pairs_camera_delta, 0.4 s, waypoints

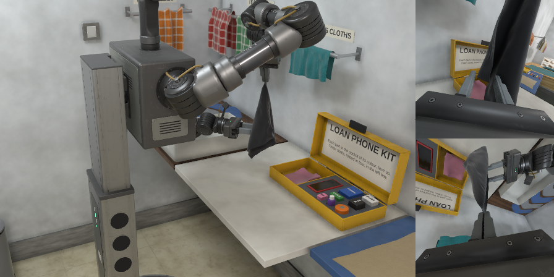R 214 -223 1663, 18 61 77, -93 -14 33, 2. L 192 -35 1788, 95 12 -30, -32 37 -87, 40. Base. Camera 1648, 1 -92 -39

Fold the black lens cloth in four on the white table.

R: position x=+0 y=+0 z=+0 grip=-2 | L: position x=+12 y=+1 z=-4 | base forward=+0 left=+0 turn_left=+0.0
